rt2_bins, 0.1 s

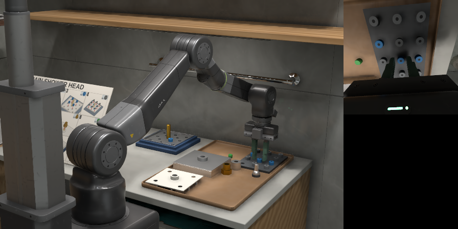R 736 -170 34, 0 0 -100, 2 -100 0, 28. Base. Camera -892 -849 677, 81 52 -27, 55 -84 1

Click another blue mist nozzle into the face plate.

0 128 128 128 128 128 128 190 128 128 128
